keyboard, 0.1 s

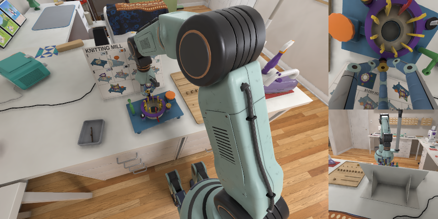R -90 511 459, 0 100 0, -98 0 -19, 22, tips 0 -19 147, 15 9 147, -17 10 146. Camera 642, 0 83 55, 100 0 0

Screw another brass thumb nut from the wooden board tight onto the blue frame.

> f2 x15
